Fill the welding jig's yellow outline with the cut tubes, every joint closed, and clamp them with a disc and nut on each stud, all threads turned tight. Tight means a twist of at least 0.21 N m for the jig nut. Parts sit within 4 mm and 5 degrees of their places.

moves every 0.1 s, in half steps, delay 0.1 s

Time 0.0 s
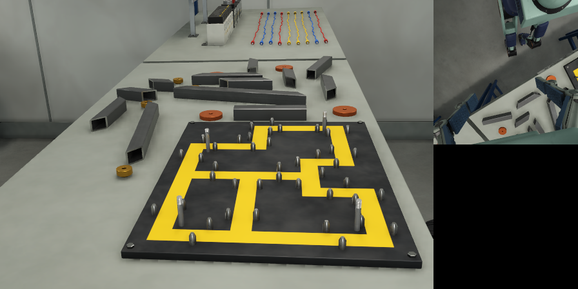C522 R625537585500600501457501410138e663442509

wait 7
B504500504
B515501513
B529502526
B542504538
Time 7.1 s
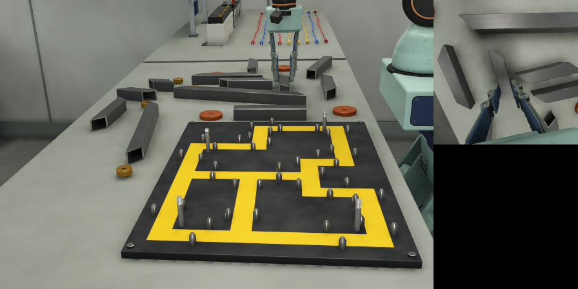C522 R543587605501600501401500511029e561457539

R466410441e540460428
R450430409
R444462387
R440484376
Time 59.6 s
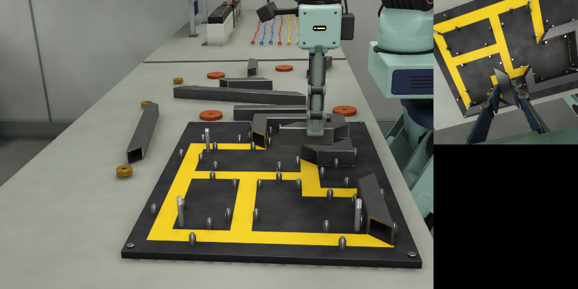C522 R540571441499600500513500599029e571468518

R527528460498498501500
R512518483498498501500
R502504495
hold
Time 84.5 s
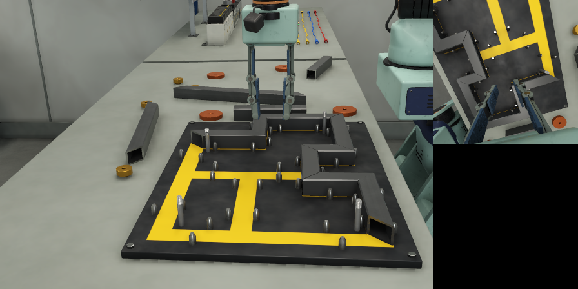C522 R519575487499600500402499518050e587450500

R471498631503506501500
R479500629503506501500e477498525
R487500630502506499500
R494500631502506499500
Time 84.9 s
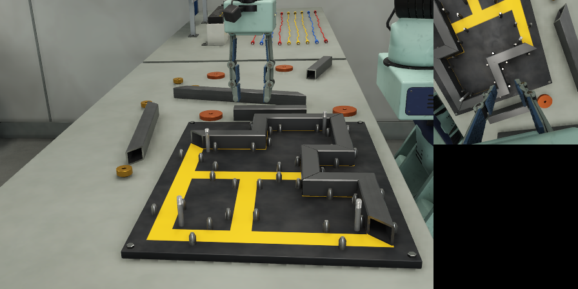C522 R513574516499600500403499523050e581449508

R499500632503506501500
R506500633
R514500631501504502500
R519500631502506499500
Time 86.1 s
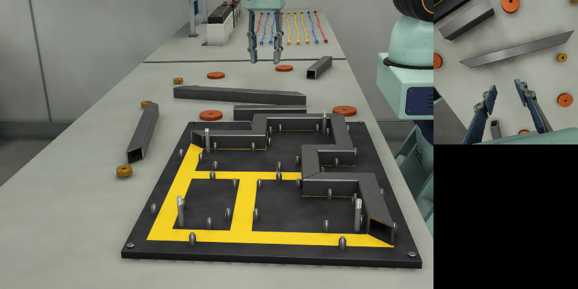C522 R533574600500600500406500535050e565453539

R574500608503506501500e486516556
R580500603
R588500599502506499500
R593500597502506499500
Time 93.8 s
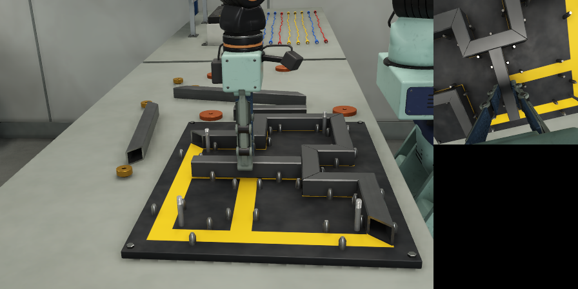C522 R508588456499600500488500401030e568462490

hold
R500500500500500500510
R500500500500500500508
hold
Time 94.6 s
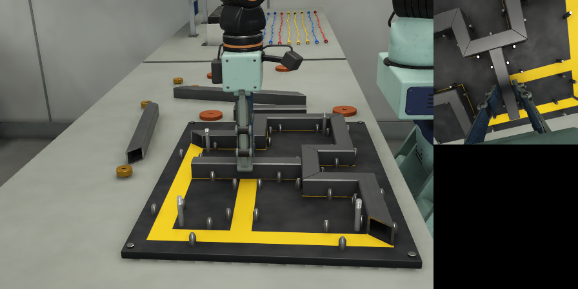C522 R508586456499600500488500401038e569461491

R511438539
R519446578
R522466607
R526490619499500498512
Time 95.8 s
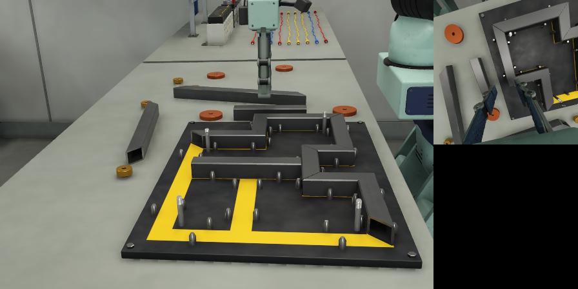C522 R524575527499600499488499401050e588444526

R518520581
R512530550
R504522521
R501506506503500501500
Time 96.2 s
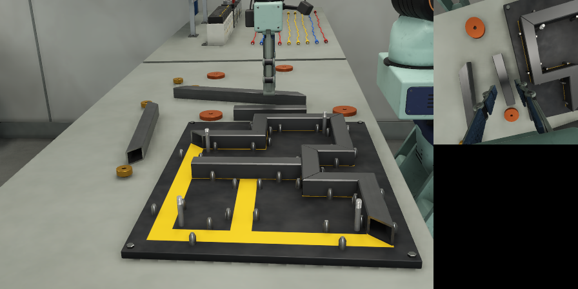C522 R526580539500600499488499401050e585444528

R500500500
hold
hold
hold
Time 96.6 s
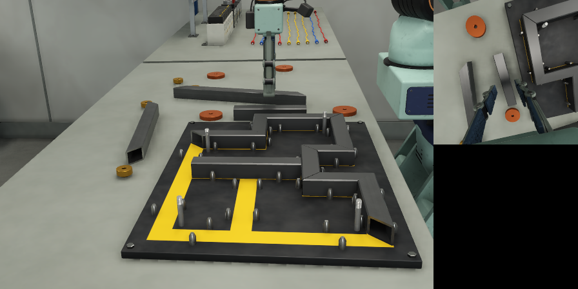C522 R526580539499600500488500401050e586444528

R500522500
R499546498e457514481
R499552498
R500544500
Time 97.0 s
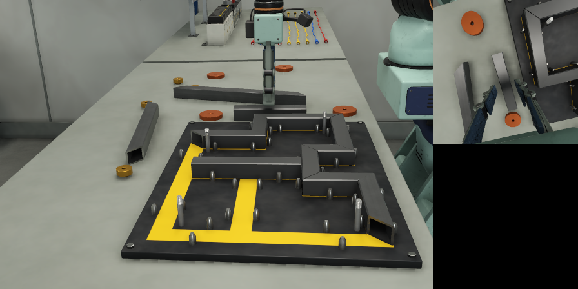C522 R526587539499600501488501401050e578447525

R501526502
R500508500
R502500499500500500500
R500500500500500500460
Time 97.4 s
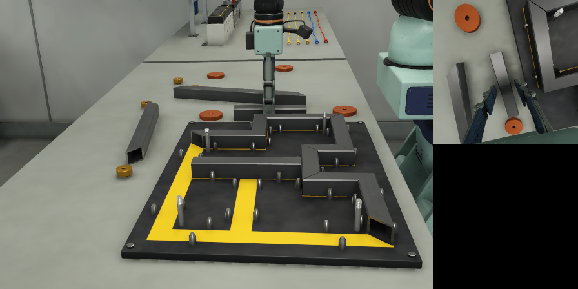C522 R527591539499600501488500401050e575448525

R500500500500500500460
R500500500500500500460
R500500500500500500460
R500500500500500500469
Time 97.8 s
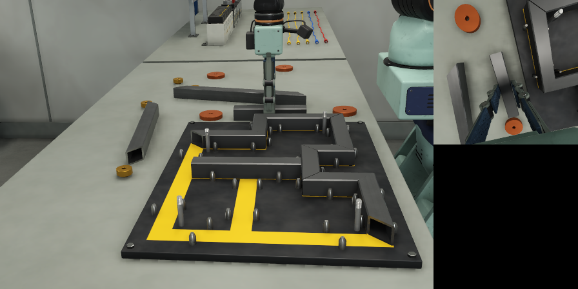C522 R527591539499600501488500401030e575448525

hold
hold
hold
R500472500
R497442495500498500500
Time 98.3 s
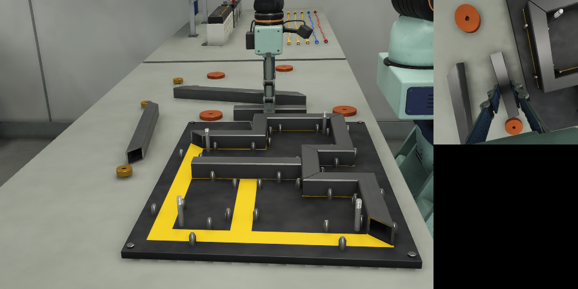C522 R526589539500600501488501401030e577447525

R495420471500488500500
R489410443500476500500
R483428412500464500500
R478454388500454500500
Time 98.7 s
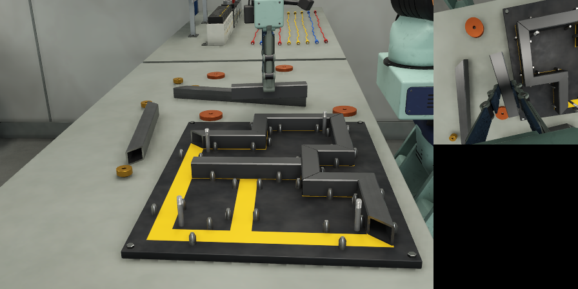C522 R524572527499600500504500400030e590443527

R475480374500448500500
R475492369500446500500
R476498371498448501500
R476498371497448499500
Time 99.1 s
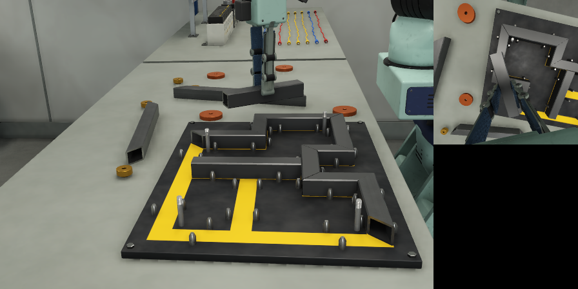C522 R519570499500600501543501410030e586445519

R475498369497446499500
R476498371498446501500
R476498371496446502500e466528445
R476498371496446502500
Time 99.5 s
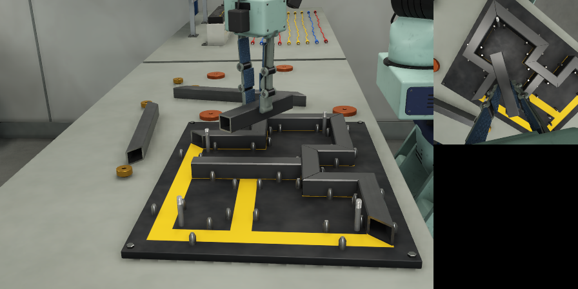C522 R514570471500600501576500435030e577451507

R476498371498448501500
R475498374498450501500
R476502376498448501500
R479506387496452502500
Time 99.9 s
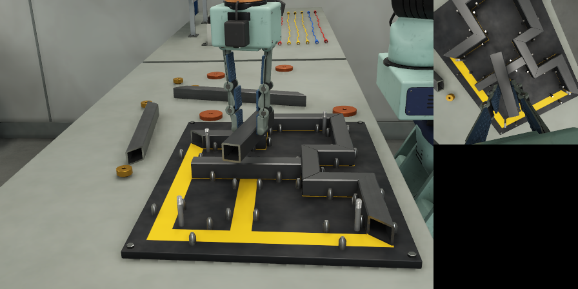C522 R508570442501600501595500470030e567461494

R484516419496466502500
R490526453498480501500
R496518479
R497504495
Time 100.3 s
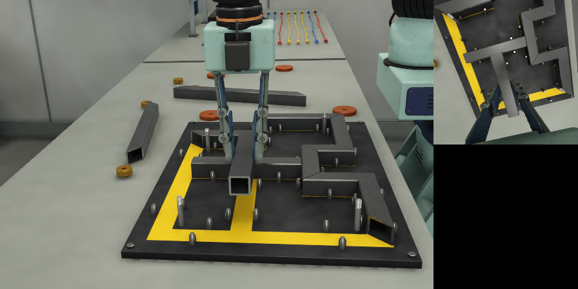C522 R506575429500600500599500488030e562468487

R501496502498500501500
hold
hold
R498512501
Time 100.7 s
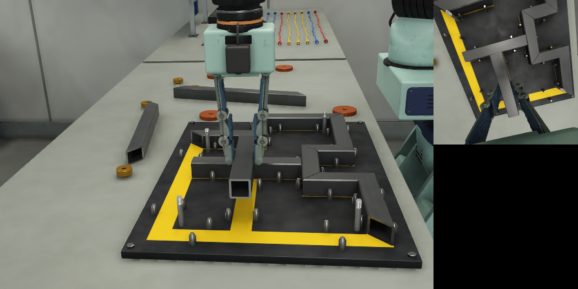C522 R506575430500600500599500488030e562468488

R498528501
R500532500
R503526501
R502522504
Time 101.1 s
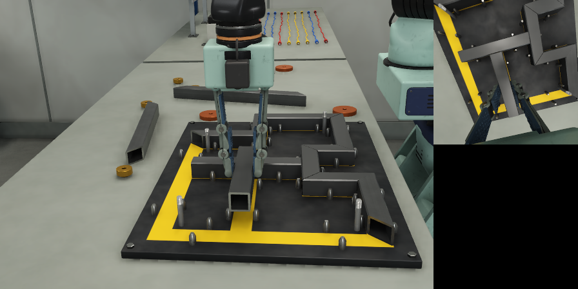C522 R506582430500600500599500488030e561470486

R501522506
R500522504
R501520502
R500514500
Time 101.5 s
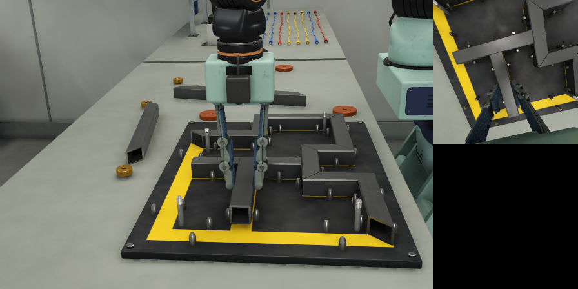C522 R506587431500600500599500488030e559472485

R500508500
hold
hold
hold
R500500500500500500510
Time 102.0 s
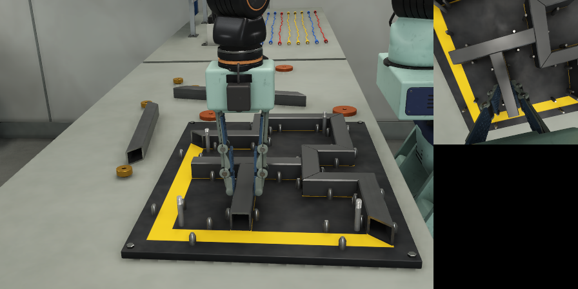C522 R506589431500600500599500488030e559472485

R500500500500500500508
hold
hold
R501486502
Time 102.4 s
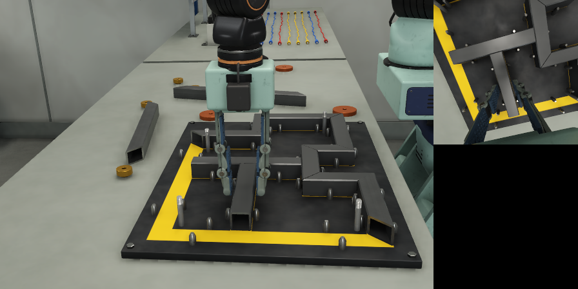C522 R506588430500600500599500488038e559472485

R501460502
R503436519500508500500
R504426554500520500500e535448538
R504436589500532500500e542440553
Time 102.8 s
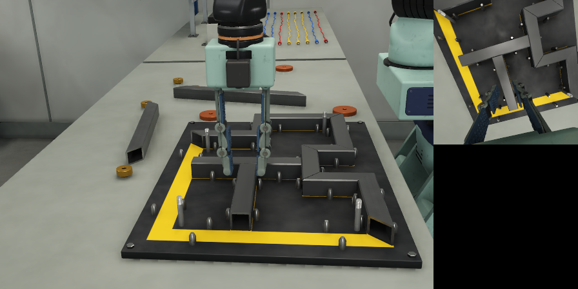C522 R507576436499600499598500481038e564465490

R505466614500540500500
R504490630502546499512
R508498632501546497500
R508500632501546497500
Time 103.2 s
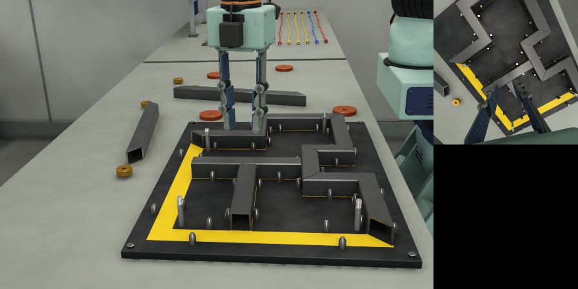C522 R508572463499600499587500450044e572454504

R507500631502546499500
R507500631502546499500
R507500631502546499500
R506500633502548499500
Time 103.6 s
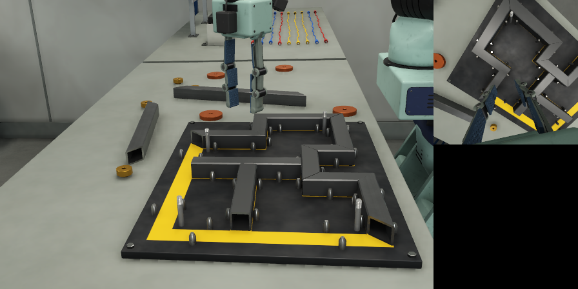C522 R509571492499600499564500423050e577449515

R508500632502548499500
R507500631502546499500
R507500631502546499500
R507500631502546499500
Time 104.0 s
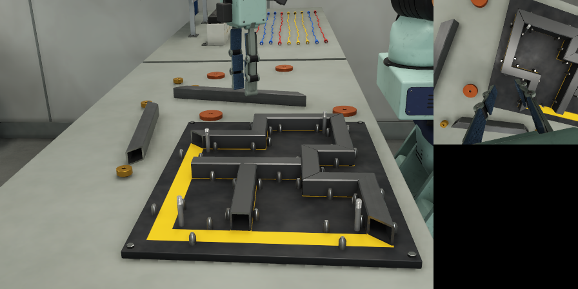C522 R511571521499600499532499405050e581446524

R507502631502546499500e496500520
R506500633502546499500e490502516
R507500631502546499500
R507500631502546499500
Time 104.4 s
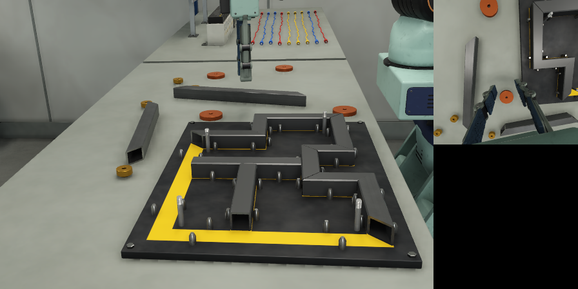C522 R513571551499600499496499400050e579447528

R506500624502544499500
R507500608503538501500
R505500578503528501500
R504500547502518499500
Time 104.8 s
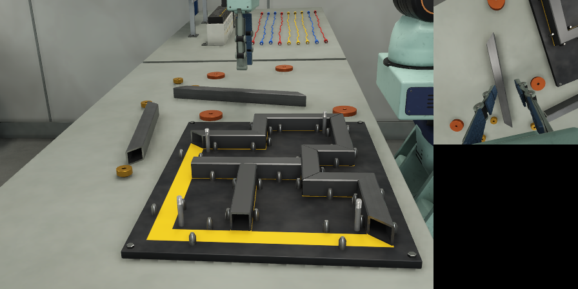C522 R514571574499600500468500405050e573449534

R500502518
hold
hold
hold
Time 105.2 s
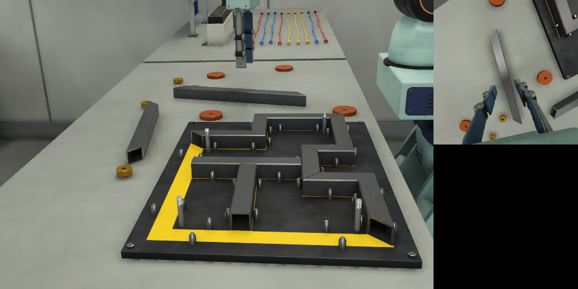C522 R515572577500600500465500406050e572449534

R484512504503500501500
R471528510
R475560508
R487582504
